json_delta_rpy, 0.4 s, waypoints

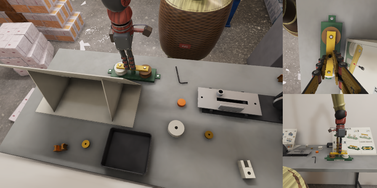R 476 -202 74, -1 0 -100, 98 20 -1, 16. Camera 865 0 567, -46 -20 -87, -29 96 -7

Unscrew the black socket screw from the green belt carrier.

{"arm": {"position": {"x": -5.4, "y": 1.2, "z": 0.4}, "rotation": {"roll": -0.5, "pitch": -0.2, "yaw": -54.5}}}
